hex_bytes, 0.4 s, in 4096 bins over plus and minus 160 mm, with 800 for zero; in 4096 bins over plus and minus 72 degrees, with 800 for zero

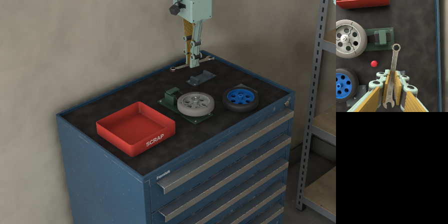R 55 884 1717, 0 100 1, -49 -1 87, 13. Camera 1001, -2 54 84, 100 3 0

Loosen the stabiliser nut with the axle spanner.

BA55918017FA7FC997FFC
